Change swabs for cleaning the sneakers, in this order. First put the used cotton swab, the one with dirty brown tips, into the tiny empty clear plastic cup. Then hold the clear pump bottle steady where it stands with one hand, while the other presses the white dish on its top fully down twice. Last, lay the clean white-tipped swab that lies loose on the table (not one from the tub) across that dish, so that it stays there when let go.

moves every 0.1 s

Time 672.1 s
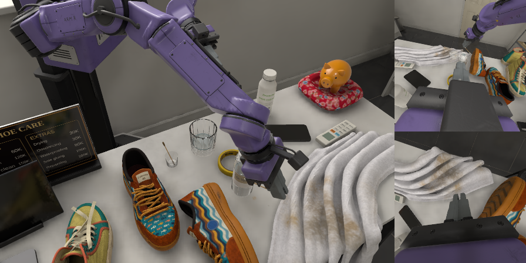C545 R544644348544589488449514415004e460569408 L513615420547528416413500452000e507578545

R495459525507501496500
R492469533506501497500
R490480539504500498500
R490488541503500498500
R491496536503500499500
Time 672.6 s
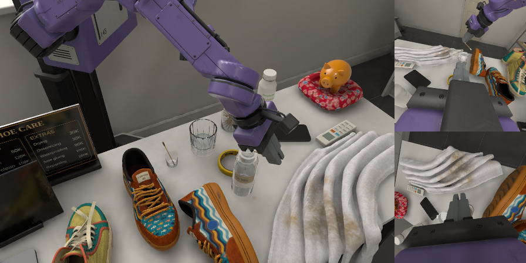C545 R541631361549587495449524417004e455555417 L513615420547528416413500451000e507578545

R492504529
R494510519
R497515511
R499511505
hold
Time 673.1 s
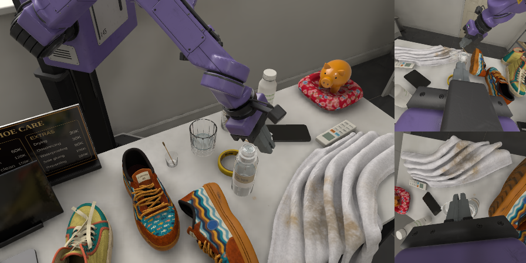C545 R539635370549587496449525418004e454551421 L513615420547528416413500451000e507578545

hold
R499500501
hold
hold
R500504500
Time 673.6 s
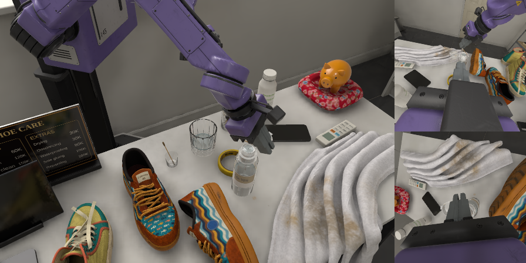C545 R539635370549587496449525418004e454551421 L513615420547528416413500451000e507578545

R500507500
R500510500
R500510500
R500508500
R500506500500500499500
